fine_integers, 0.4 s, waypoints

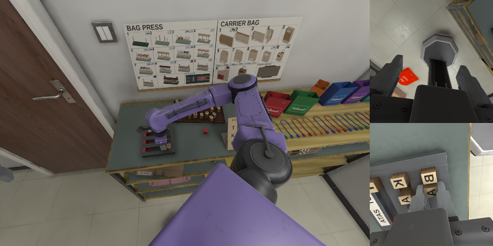R 431 -240 58, 0 0 -100, -78 62 0, 21. L 427 176 406, 0 0 -100, 0 -100 0, 94. Head -46 51. Camera 103 -55 686, 44 -45 -78, -72 -69 0
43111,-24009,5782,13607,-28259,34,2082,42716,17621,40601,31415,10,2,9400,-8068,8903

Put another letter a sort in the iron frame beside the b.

43115,-24021,5012,13487,-28331,31,0,42690,17690,40598,31415,56,1,9400,-8060,8902
